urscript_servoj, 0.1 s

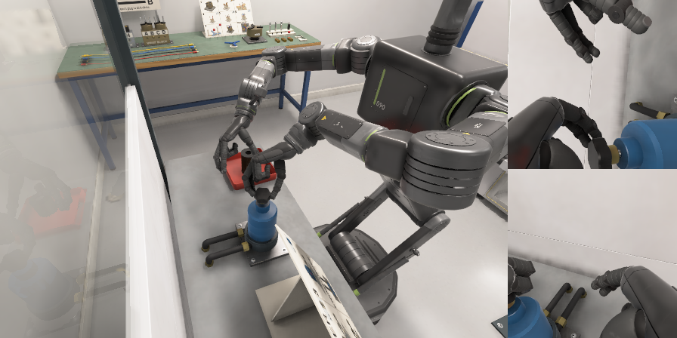R joints 72 48 -77 107 -113 41 -112, 507 -65 196, -8 64 -76, 99 12 0, 96, tips 15 -11 123, 24 105 124, 6 105 125, -10 40 66, -21 39 60. L joints 102 22 -108 114 41 -84 55, 494 73 205, 35 51 -78, -84 54 -3, 35, tips 14 -20 124, 24 -70 125, 6 -71 126, -10 -43 56, -22 -42 51. Torso joints 336. Base. Camera 680 515 709, -26 -70 -66, -94 34 0
servoj([1.2567, 0.8431, -1.3363, 1.8608, -1.9692, 0.7182, -1.9505]) # right
rq_move(0) # right
set_thumb([0.015, -0.011, 0.123]) # right
set_index([0.024, 0.105, 0.124]) # right
set_middle([0.006, 0.105, 0.125]) # right
set_ring([-0.010, 0.040, 0.066]) # right
set_little([-0.021, 0.039, 0.060]) # right
servoj([1.7752, 0.3925, -1.8797, 1.9922, 0.7237, -1.4748, 0.9611]) # left
rq_move(161) # left
set_thumb([0.014, -0.020, 0.124]) # left
set_index([0.024, -0.070, 0.125]) # left
set_middle([0.006, -0.071, 0.126]) # left
set_ring([-0.010, -0.043, 0.056]) # left
set_little([-0.022, -0.042, 0.051]) # left
set_torso([0.336])
set_base([0.000, 0.000, 0.0000])

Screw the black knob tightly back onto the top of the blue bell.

servoj([1.2568, 0.8423, -1.3365, 1.8598, -1.9690, 0.7183, -1.9509]) # right
set_thumb([0.015, -0.011, 0.124]) # right
set_index([0.024, 0.106, 0.125]) # right
set_ring([-0.010, 0.041, 0.066]) # right
servoj([1.7704, 0.3936, -1.8831, 1.9918, 0.7169, -1.4699, 0.9601]) # left
rq_move(200) # left
set_thumb([0.018, -0.052, 0.114]) # left
set_index([0.022, -0.054, 0.120]) # left
set_middle([0.006, -0.056, 0.120]) # left
set_base([0.000, 0.000, 0.0001])
